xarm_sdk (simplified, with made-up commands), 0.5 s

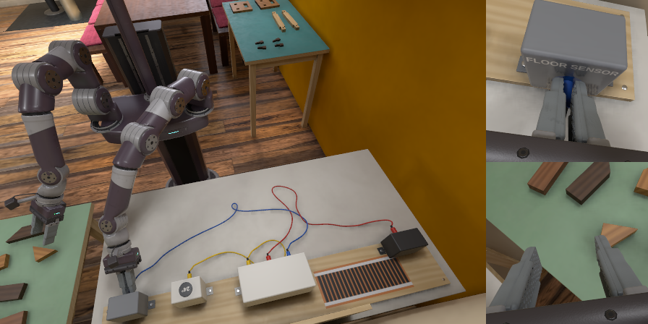R 472 -375 162, 51 -48 -71, -68 -73 0, 59. L 668 -122 61, 75 1 -66, 0 -100 -1, 11. Base. Camera 883 246 897, -60 8 -79, 19 98 -5
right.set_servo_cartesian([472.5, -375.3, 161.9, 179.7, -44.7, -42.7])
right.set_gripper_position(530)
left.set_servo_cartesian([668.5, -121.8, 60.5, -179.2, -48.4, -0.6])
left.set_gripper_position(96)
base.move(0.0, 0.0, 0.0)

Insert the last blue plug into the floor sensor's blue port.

right.set_servo_cartesian([475.0, -375.3, 160.6, 179.6, -44.6, -42.6])
left.set_servo_cartesian([666.2, -123.2, 61.0, -180.2, -48.9, -0.4])
left.set_gripper_position(0)
base.move(0.7, -0.1, 0.0)
